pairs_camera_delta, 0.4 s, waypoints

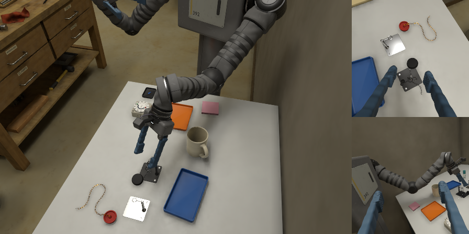R -180 -447 1020, 77 50 -39, -63 62 -47, 124. L -99 131 832, -32 84 44, -65 -53 55, 62. Camera 806, 0 -69 -72

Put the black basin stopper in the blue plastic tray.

R: position x=+0 y=+0 z=+0 | L: position x=-38 y=+83 z=+52 rotation rx=+2.4 ry=+1.3 rz=+0.5
